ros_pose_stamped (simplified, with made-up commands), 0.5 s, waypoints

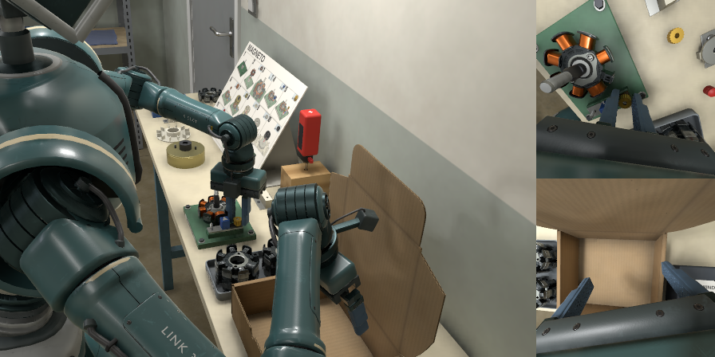R 417 -178 149, 36 10 -93, 26 -97 0, 110. L 390 234 47, 1 0 -100, 78 -63 0, 21. Base. Camera 95 -741 720, 30 82 -49, 94 -33 3
right_pose: {position: {x: 0.4170, y: -0.1781, z: 0.1485}, orientation: {x: -0.974, y: -0.128, z: -0.187, w: 0.025}}
right_gripper: {position: 0.1100}
left_pose: {position: {x: 0.3896, y: 0.2338, z: 0.0466}, orientation: {x: 0.903, y: 0.430, z: 0.005, w: 0.000}}
left_gripper: {position: 0.0214}
base: {forward: 0.0000, left: 0.0000, turn_left: 0.000}

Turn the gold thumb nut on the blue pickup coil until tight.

right_pose: {position: {x: 0.4170, y: -0.1781, z: 0.1486}, orientation: {x: -0.974, y: -0.128, z: -0.187, w: 0.025}}
left_pose: {position: {x: 0.3911, y: 0.2304, z: 0.0460}, orientation: {x: 0.998, y: 0.061, z: 0.002, w: 0.003}}
left_gripper: {position: 0.0094}
base: {forward: 0.0001, left: 0.0000, turn_left: 0.000}
